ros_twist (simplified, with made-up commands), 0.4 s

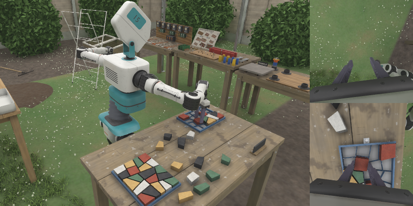R 384 -385 40, 0 0 -100, 16 99 0, 50. L 222 625 70, 0 0 -100, 49 -87 0, 68. Base. Camera -665 -1284 873, 53 71 -47, 81 -59 1

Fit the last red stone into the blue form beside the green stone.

right_twist: {linear: {x: 0.000, y: 0.000, z: -0.003}, angular: {x: 0.00, y: 0.00, z: 0.00}}
right_gripper: {position: 0.064}
left_twist: {linear: {x: 0.000, y: 0.000, z: 0.000}, angular: {x: 0.00, y: 0.00, z: 0.00}}
left_gripper: {position: 0.068}
cmd_vel: {linear: {x: 0.000, y: 0.000}, angular: {z: 0.000}}
